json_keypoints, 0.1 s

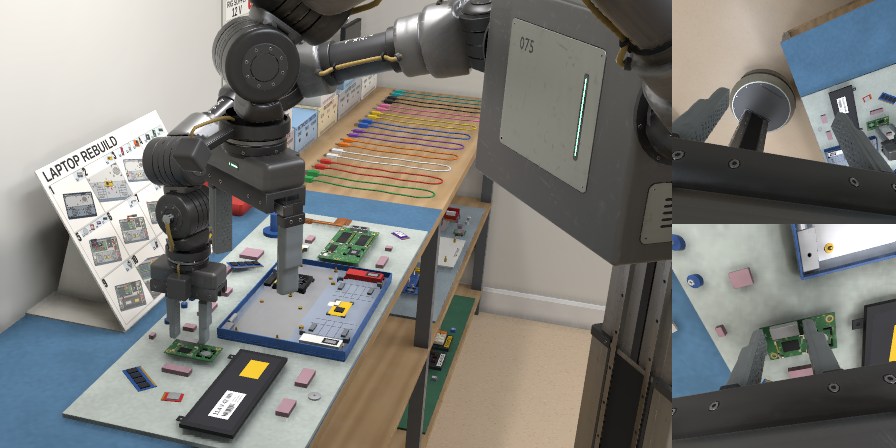R 519 -346 39, 0 0 -100, -82 58 0, 40. L 531 124 371, 0 0 -100, 34 -94 0, 110. Base. Camera 742 981 766, -31 -88 -37, -95 31 4
{"right": {"points": [519.2, -345.5, 158.8, 543.6, -362.9, 38.8, 494.7, -328.4, 38.8]}, "left": {"points": [531.1, 123.1, 490.5, 553.1, 62.5, 370.2, 508.7, 184.6, 370.8]}, "base": [0.0, 0.0, 0.000]}

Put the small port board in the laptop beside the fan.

{"right": {"points": [518.3, -345.4, 153.6, 542.8, -362.8, 33.6, 493.8, -328.3, 33.5]}, "left": {"points": [531.1, 123.0, 490.6, 553.1, 62.4, 370.3, 508.6, 184.6, 370.9]}}
